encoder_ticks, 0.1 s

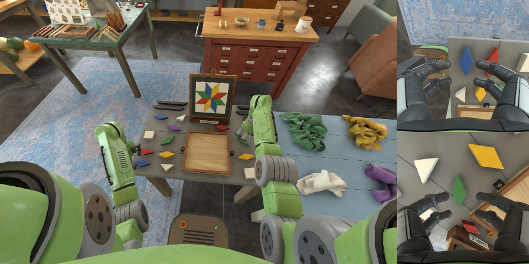R joints 2 7 63 21 143 112 8, 577 -218 77, -1 0 -100, -68 73 1, 44, tips 18 -31 134, 18 30 130, -18 30 130, -18 -30 130. L joints 29 -28 58 78 127 139 -80, 380 359 78, 0 -1 -100, 100 3 0, 41, tips 18 29 134, 18 -28 131, -18 -28 131, -18 28 131. Torso joints 781. Base. Camera 105 7 795, 55 5 -83, 9 -100 0
2076,2130,2764,2292,3679,3327,2139,44,18,-31,134,18,30,130,-18,30,130,-18,-30,130,2373,1734,2706,2933,3498,3625,1141,41,18,29,134,18,-28,131,-18,-28,131,-18,28,131,781,0,0,2048

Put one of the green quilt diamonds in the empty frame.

2076,2128,2764,2294,3682,3321,2132,48,18,-33,133,18,30,131,-18,30,131,-18,-30,131,2377,1736,2701,2934,3497,3620,1149,47,18,31,130,18,-31,131,-18,-31,131,-18,31,131,781,0,0,2048
